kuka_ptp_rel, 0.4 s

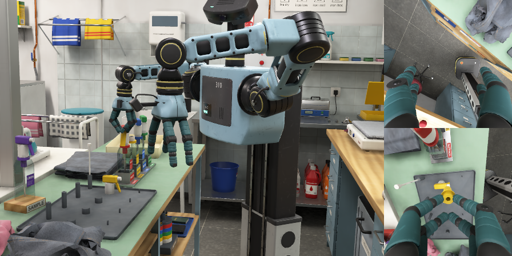R joints 75 124 -77 125 -84 83 42, 261 -504 267, 5 -3 -100, -76 65 -6, 14, tips 19 -14 130, 19 16 131, -19 7 128, -19 -7 128. L joints -14 126 15 105 -56 80 -69, 429 368 362, 0 0 -100, 0 -100 0, 112, tips 19 66 131, 19 -66 131, -19 -66 131, -19 66 131. Torso joints 837. Base. Camera 848 1353 599, -43 -89 -16, -90 43 2

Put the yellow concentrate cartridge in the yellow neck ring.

R: PTP_REL {A1 4.49, A2 4.36, A3 3.51, A4 -9.43, A5 1.58, A6 4.86, A7 -44.46}
R: GRIP(0.4)
L: PTP_REL {A1 -0.16, A2 -0.02, A3 -0.04, A4 0.03, A5 -0.08, A6 -0.18, A7 0.01}
SET_torso({t1 1.2})
